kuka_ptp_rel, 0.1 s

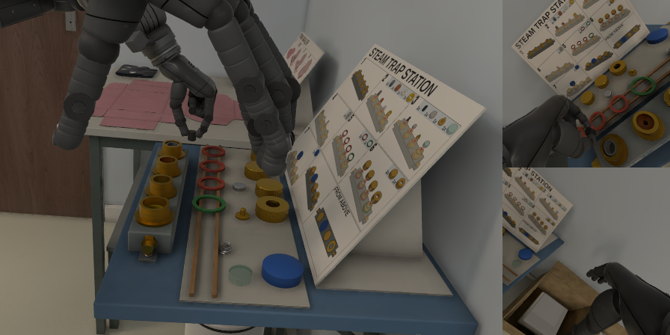R joints 106 60 -55 99 -101 104 -147, 472 -339 283, 0 0 -100, 100 0 0, 96, tips 15 -12 123, 21 106 124, 4 106 125, -13 107 122, -28 104 102. L joints 118 57 -108 116 71 -64 57, 499 218 82, 0 0 -100, -99 14 0, 3, tips 15 -34 124, 16 -60 125, 7 -44 64, -9 -40 58, -21 -40 52. Torso joints 247. Base. Camera 478 -603 386, 15 90 -41, 99 -12 11

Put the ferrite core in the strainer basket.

L: PTP_REL {A1 0.08, A2 0.38, A3 0.35, A4 2.03, A5 -0.46, A6 -0.91, A7 1.57}
L: GRIP(0.0)
L: SET_middle({middle_x 0.1, middle_y -1.1, middle_z -1.5})
L: SET_ring({ring_x -0.9, ring_y -0.7, ring_z -0.7})
